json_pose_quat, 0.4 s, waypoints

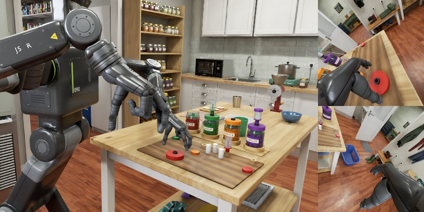R 416 -364 316, 0 0 -100, 97 26 0, 91, tips 15 -6 124, 24 100 125, 6 100 125, -10 41 66, -21 39 60. L 404 197 67, 0 0 -100, -98 18 0, 96, tips 15 9 124, 24 -103 125, 6 -103 125, -10 -40 66, -21 -39 59. Base. Camera 596 -880 480, -24 95 -21, 97 25 3
{"right": {"position": [0.416, -0.364, 0.316], "rotation": [0.001, -0.610, -0.792, 0.000], "gripper": 0.091, "thumb": [0.015, -0.006, 0.124], "index": [0.024, 0.100, 0.125], "middle": [0.006, 0.100, 0.125], "ring": [-0.010, 0.041, 0.066], "little": [-0.021, 0.039, 0.060]}, "left": {"position": [0.404, 0.197, 0.067], "rotation": [0.001, -0.641, 0.768, 0.001], "gripper": 0.096, "thumb": [0.015, 0.009, 0.124], "index": [0.024, -0.103, 0.125], "middle": [0.006, -0.103, 0.125], "ring": [-0.010, -0.040, 0.066], "little": [-0.021, -0.039, 0.059]}, "base": [0.000, 0.000, 0.000]}

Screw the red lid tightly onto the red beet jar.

{"right": {"thumb": [0.015, -0.006, 0.125]}, "left": {"position": [0.404, 0.197, 0.026]}}
